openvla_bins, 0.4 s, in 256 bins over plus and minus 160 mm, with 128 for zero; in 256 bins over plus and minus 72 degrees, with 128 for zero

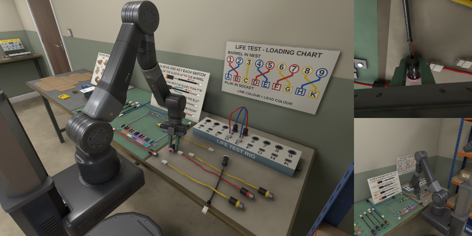R -18 142 920, -7 96 29, 93 17 -32, 22. Base. Camera 605, -2 -86 -51

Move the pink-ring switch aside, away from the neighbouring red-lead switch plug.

128 98 113 148 130 120 0 128 128 128
